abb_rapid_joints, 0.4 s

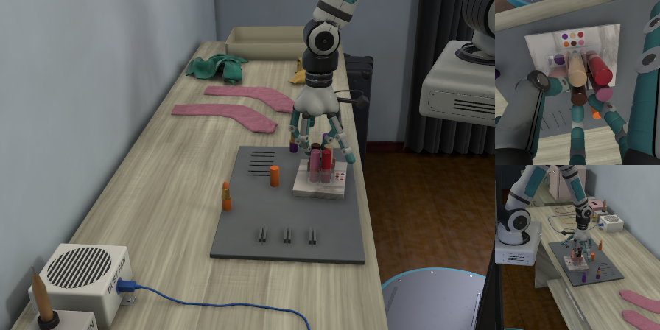R joints -36 23 130 6 25 -14, 379 242 885, 1 5 -100, 71 70 4, 29, tips 0 -23 147, 109 -35 133, 14 18 147, -13 18 146, -108 -35 133. Torso joints 704. Camera 0 1263 1435, 42 -77 -48, -89 -46 -3
MoveAbsJ [-35.6,23.0,130.4,5.5,24.6,-14.1], vmax, fine, tool0;
g_MoveTo 29.0;
Set_thumb [0.0,-22.6,146.6];
Set_index [108.5,-35.4,133.2];
Set_middle [13.8,18.4,147.2];
Set_ring [-12.5,17.8,146.3];
Set_little [-107.6,-35.1,133.4];
Set_torso [703.7];

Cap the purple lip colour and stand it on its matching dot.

MoveAbsJ [-32.4,16.6,132.3,4.2,29.5,-14.0], vmax, fine, tool0;
g_MoveTo 31.0;
Set_thumb [0.0,-23.6,146.6];
Set_index [112.9,-36.7,129.0];
Set_middle [13.8,19.4,146.2];
Set_ring [-13.5,18.4,146.2];
Set_little [-112.4,-36.7,129.5];
